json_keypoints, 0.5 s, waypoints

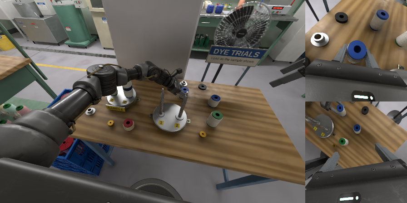R 545 -372 309, 27 33 -91, 77 -64 0, 110. L 688 -86 46, 19 -76 -62, -97 -25 0, 51. Base. Head 11 49. Camera 127 14 559, 65 12 -75, 19 -98 0
{"right": {"points": [512.4, -411.6, 417.5, 495.2, -330.7, 309.0, 594.6, -414.3, 308.6]}, "left": {"points": [664.4, 5.1, 119.8, 653.3, -95.3, 45.9, 722.1, -77.7, 45.7]}, "base": [0.0, 0.0, 0.000], "head": [0.188, 0.851]}

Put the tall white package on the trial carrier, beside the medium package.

{"right": {"points": [473.2, -299.6, 264.7, 477.2, -221.2, 160.2, 551.4, -294.0, 160.1]}, "left": {"points": [562.9, -6.1, 300.8, 595.9, -100.9, 226.9, 649.0, -58.4, 227.2]}, "base": [0.0, 0.0, 0.001]}
